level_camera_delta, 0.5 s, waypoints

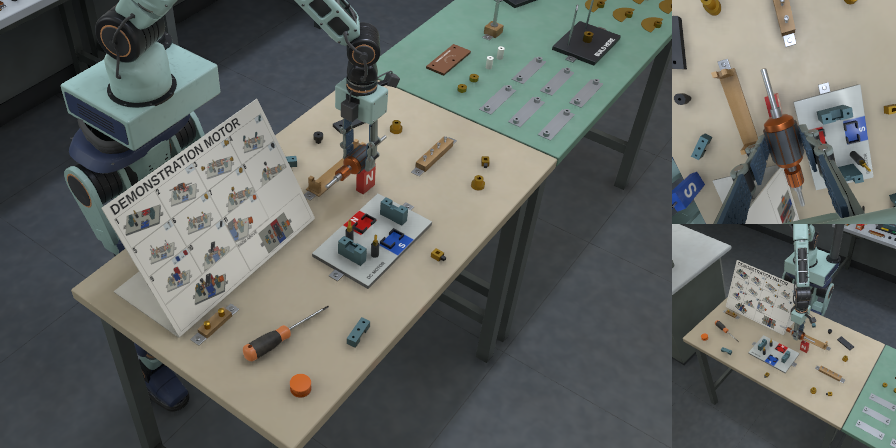R 52 1170 1387, -1 100 0, 79 0 -61, 46. Base. Camera 1301, 0 71 71, 100 0 0

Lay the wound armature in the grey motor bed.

R535526394500500499490 B500500500
